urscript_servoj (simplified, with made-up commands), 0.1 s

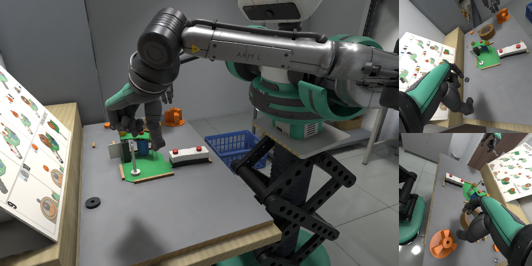R joints 134 98 -114 129 117 -71 -31, 356 -256 143, -8 6 -99, 44 90 2, 50, tips 15 14 124, 24 79 126, 6 80 126, -10 40 66, -21 39 60. L joints 129 59 -108 94 128 -66 -40, 526 199 212, 1 -1 -100, -35 94 -1, 37, tips 15 -11 113, 15 -83 114, 7 -44 74, -10 -40 66, -21 -39 60. Torso joints 212. Base. Camera 587 643 440, -33 -84 -43, -93 36 -1
right: servoj([2.3415, 1.7166, -1.9880, 2.2524, 2.0508, -1.2406, -0.5492])
right: rq_move(122)
right: set_thumb([0.015, 0.014, 0.124])
right: set_index([0.024, 0.079, 0.126])
right: set_middle([0.006, 0.080, 0.126])
right: set_ring([-0.010, 0.040, 0.066])
right: set_little([-0.021, 0.039, 0.060])
left: servoj([2.2456, 1.0312, -1.8921, 1.6353, 2.2380, -1.1514, -0.7008])
left: rq_move(156)
left: set_thumb([0.015, -0.011, 0.113])
left: set_index([0.015, -0.083, 0.114])
left: set_middle([0.007, -0.044, 0.074])
left: set_ring([-0.010, -0.040, 0.066])
left: set_little([-0.021, -0.039, 0.060])
set_torso([0.212])
set_base([0.000, 0.000, 0.0000])

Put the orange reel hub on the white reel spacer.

right: servoj([2.3823, 1.6901, -2.0552, 2.1360, 2.1792, -1.4160, -0.8786])
right: set_thumb([0.015, 0.014, 0.125])
left: servoj([2.2447, 1.0311, -1.8927, 1.6353, 2.2376, -1.1509, -0.7013])
left: set_thumb([0.014, -0.011, 0.113])
left: set_middle([0.007, -0.044, 0.075])
left: set_ring([-0.010, -0.040, 0.065])
left: set_little([-0.021, -0.039, 0.059])
